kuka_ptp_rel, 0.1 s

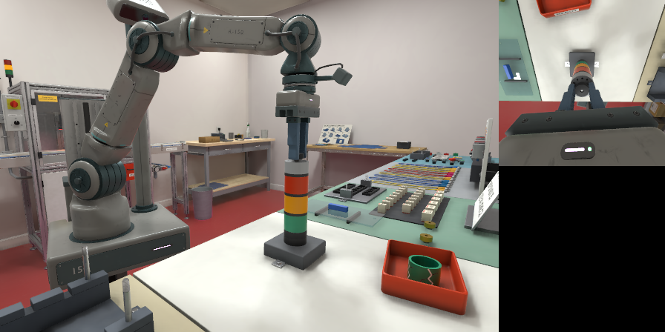R joints -39 26 -6 73 3 81 14, 510 321 225, -1 0 -100, 33 -94 0, 26. Torso joints 453. Camera 903 -82 286, -80 57 -16, 58 81 -1

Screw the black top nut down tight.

PTP_REL {A1 -1.18, A2 0.05, A3 -1.87, A4 0.07, A5 0.90, A6 -0.04, A7 10.31}
GRIP(0.0)
